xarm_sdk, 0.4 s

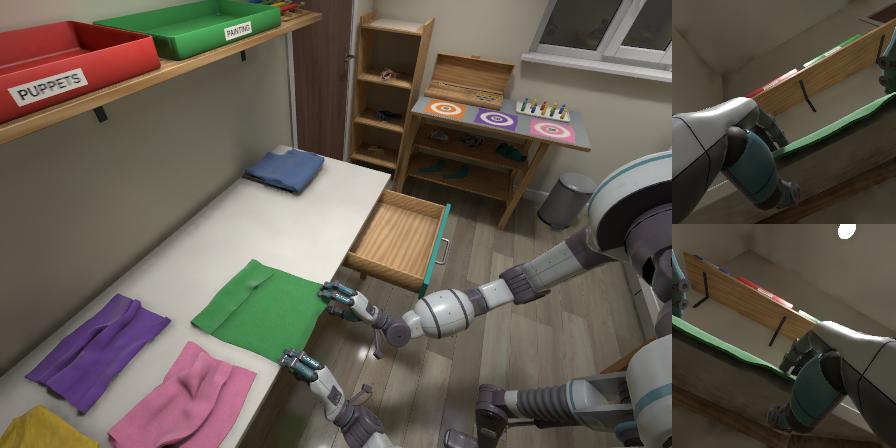R 693 -57 777, 98 10 -16, 17 -2 99, 56, tips 21 20 153, 30 96 155, 5 97 155. L 693 166 777, 98 -11 -18, -18 -1 -98, 56, tips 22 -19 153, 30 -96 154, 6 -96 154. Base. Camera 462 468 1649, 27 -68 -68, -91 -40 4
right.set_servo_cartesian([693.4, -56.7, 776.7, 99.4, -2.0, 95.8])
right.set_gripper_position(401)
right.move_thumb(21.0, 20.0, 153.2)
right.move_index(30.1, 96.1, 155.4)
right.move_middle(5.3, 96.8, 154.8)
left.set_servo_cartesian([693.1, 166.0, 777.2, -100.1, -1.5, -96.3])
left.set_gripper_position(403)
left.move_thumb(21.6, -19.2, 153.3)
left.move_index(30.2, -95.7, 154.3)
left.move_middle(5.7, -96.4, 154.3)
base.move(0.0, 0.0, 0.0)

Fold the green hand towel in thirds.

right.set_servo_cartesian([693.0, -56.8, 775.0, 99.4, -2.1, 95.8])
right.set_gripper_position(373)
right.move_thumb(21.0, 22.0, 153.2)
right.move_index(30.0, 94.3, 154.4)
right.move_middle(6.1, 95.2, 154.0)
left.set_servo_cartesian([693.1, 166.0, 777.0, -100.1, -1.5, -96.3])
left.set_gripper_position(375)
left.move_thumb(21.6, -21.2, 153.3)
left.move_index(29.7, -94.4, 154.7)
left.move_middle(6.2, -93.5, 154.6)
